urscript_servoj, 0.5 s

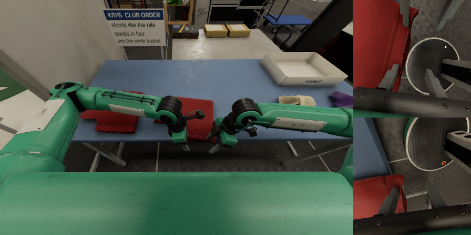R joints 72 59 -88 141 -95 70 -12, 327 -151 31, -14 34 -93, -99 -4 13, 56. L joints 75 22 -90 128 78 -74 13, 337 -45 33, -13 -32 -94, -99 4 12, 56. Torso joints 546. Base. Head 0 55. Camera 127 -1 526, 57 0 -82, 0 -100 0
servoj([1.2592, 1.0370, -1.5307, 2.4629, -1.6499, 1.2264, -0.2026]) # right
rq_move(125) # right
servoj([1.3122, 0.3914, -1.5700, 2.2259, 1.3667, -1.2927, 0.2260]) # left
rq_move(125) # left
set_torso([0.546])
set_base([0.000, 0.000, 0.0000])
set_head([-0.0016, 0.9591])

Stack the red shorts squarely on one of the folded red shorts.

servoj([1.3066, 1.0964, -1.4786, 2.5048, -1.5773, 1.2555, -0.2121]) # right
servoj([1.3555, 0.4196, -1.5260, 2.2848, 1.4066, -1.3254, 0.2673]) # left
set_base([0.000, 0.000, -0.0001])
